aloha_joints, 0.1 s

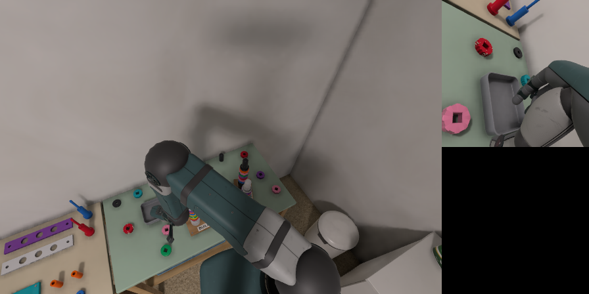R joints -47 70 109 -39 -19, 399 366 110, 20 -8 -98, 47 88 2, 34, tips 15 13 125, 15 81 126, 6 44 74. Torso joints 841. Base. Camera 15 164 1047, 62 -8 -78, -12 -99 0
[-0.817, 1.215, 1.902, -0.674, -0.335, 0.35, 0.015, 0.013, 0.125, 0.015, 0.081, 0.126, 0.006, 0.044, 0.074, 0.841, 0.000, 0.000, 0.000]

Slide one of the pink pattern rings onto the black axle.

[-0.862, 1.340, 1.817, -0.709, -0.417, 0.36, 0.015, 0.012, 0.125, 0.015, 0.080, 0.126, 0.006, 0.043, 0.074, 0.841, 0.000, 0.000, 0.000]
